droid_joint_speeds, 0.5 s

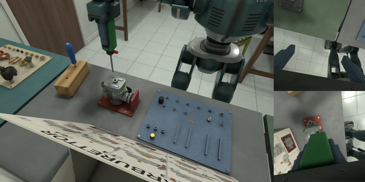R joints 116 69 -92 96 -78 111 -60, 422 -394 284, 0 -1 -100, -100 2 0, 42. L joints 140 77 -108 114 -67 114 -140, 331 366 307, 0 0 -100, 0 -100 0, 110. Torso joints 356. Base. Camera 861 -113 563, -63 -25 -73, -37 93 0

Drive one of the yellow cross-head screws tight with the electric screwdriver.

[-0.06, 0.03, 0.01, 0.05, -0.02, -0.05, 0.01, 0.71, 0.00, 0.00, 0.00, 0.00, 0.00, 0.00, 0.00, 0.00, 0.000, 0.000, 0.000, 0.000]
